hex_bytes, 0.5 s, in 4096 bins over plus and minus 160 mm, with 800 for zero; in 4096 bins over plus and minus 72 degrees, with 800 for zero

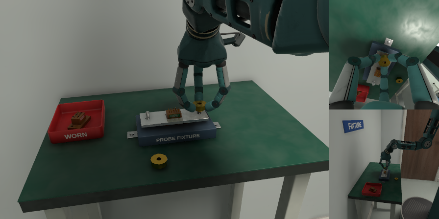R 64 264 504, 0 100 0, -2 0 -100, 22, tips 0 -19 151, 17 10 151, -17 10 151. Base. Camera 326, -2 48 88, 100 4 0

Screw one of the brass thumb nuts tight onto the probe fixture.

80C81683B7F6804CB8F4380080080080080080080D8007F3800800800
